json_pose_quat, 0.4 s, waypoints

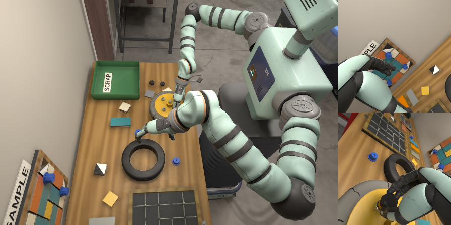R 357 -56 1011, 0 -1 -100, 44 90 -1, 21, tips 13 23 104, 20 56 106, 5 56 105. L 488 278 1310, 0 0 -100, -100 0 0, 81, tips 13 10 103, 20 -89 104, 5 -89 105. Base. Camera 523 581 1898, -11 -55 -83, -99 7 9
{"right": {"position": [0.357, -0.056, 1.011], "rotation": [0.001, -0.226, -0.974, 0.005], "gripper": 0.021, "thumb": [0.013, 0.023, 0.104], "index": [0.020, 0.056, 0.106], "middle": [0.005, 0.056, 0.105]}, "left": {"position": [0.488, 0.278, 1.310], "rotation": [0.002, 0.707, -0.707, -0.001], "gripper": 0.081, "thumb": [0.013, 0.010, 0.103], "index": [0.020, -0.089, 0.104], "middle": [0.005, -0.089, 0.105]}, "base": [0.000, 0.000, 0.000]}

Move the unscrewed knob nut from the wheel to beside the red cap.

{"right": {"position": [0.360, -0.056, 1.016], "rotation": [0.002, -0.051, -0.999, 0.002], "gripper": 0.006, "thumb": [0.014, 0.037, 0.100], "index": [0.019, 0.048, 0.103], "middle": [0.005, 0.050, 0.103]}, "left": {"position": [0.487, 0.279, 1.310], "rotation": [0.002, 0.707, -0.707, 0.000]}}
